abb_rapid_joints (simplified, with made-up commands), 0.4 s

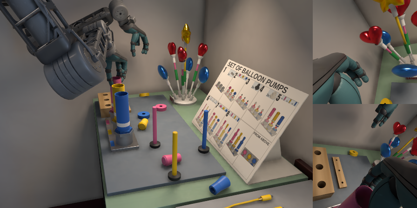R joints 28 17 -77 110 10 -68 38, 330 118 960, -1 2 -100, 71 71 1, 38, tips 14 19 124, 24 72 126, 7 71 125, -11 44 55. L joints -3 13 2 118 -8 -86 36, 477 350 1014, 0 -1 -100, -81 -58 1, 56, tips 15 -11 125, 23 -82 126, 6 -83 125, -10 -40 66. Torso joints 532. Base. Camera 209 -912 1285, 25 89 -38, 96 -27 -1
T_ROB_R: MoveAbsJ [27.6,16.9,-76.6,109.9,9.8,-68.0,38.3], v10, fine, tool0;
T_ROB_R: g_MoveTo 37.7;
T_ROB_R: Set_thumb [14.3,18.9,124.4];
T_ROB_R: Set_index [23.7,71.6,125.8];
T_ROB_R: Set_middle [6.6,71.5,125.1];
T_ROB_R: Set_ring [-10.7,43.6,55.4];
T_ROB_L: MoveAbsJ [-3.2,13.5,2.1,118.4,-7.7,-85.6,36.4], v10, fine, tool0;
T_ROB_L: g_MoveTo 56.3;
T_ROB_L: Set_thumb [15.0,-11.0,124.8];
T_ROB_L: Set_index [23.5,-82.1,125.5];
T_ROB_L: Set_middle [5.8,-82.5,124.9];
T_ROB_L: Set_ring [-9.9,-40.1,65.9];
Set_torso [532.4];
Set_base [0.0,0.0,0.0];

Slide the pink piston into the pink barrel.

T_ROB_R: MoveAbsJ [16.2,2.2,-73.5,102.4,-20.2,-95.3,75.9], v150, fine, tool0;
T_ROB_R: g_MoveTo 23.2;
T_ROB_R: Set_thumb [16.9,39.2,120.3];
T_ROB_R: Set_index [22.1,60.6,123.5];
T_ROB_R: Set_middle [6.3,62.3,123.1];
T_ROB_R: Set_ring [-10.8,43.7,55.4];
T_ROB_L: MoveAbsJ [-3.1,13.5,2.1,118.4,-7.8,-85.6,36.4], v10, fine, tool0;
T_ROB_L: g_MoveTo 56.8;
T_ROB_L: Set_thumb [14.9,-11.1,124.8];
T_ROB_L: Set_index [23.5,-82.0,125.5];
T_ROB_L: Set_middle [5.8,-83.0,124.8];
T_ROB_L: Set_ring [-9.9,-40.1,65.4];
